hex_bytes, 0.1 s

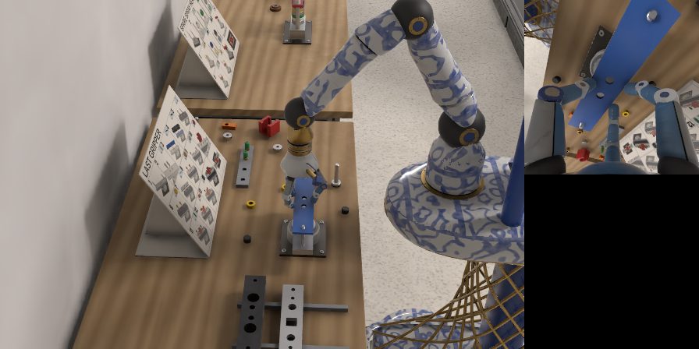R 74 1154 1446, 1 100 1, -100 1 7, 44, tips 0 -35 146, 22 17 145, -22 17 145. Base. Camera 2142, -1 60 80, 100 2 0

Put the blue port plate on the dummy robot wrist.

7FF7FD81F800800800CB5800800800800800800800800800800800800
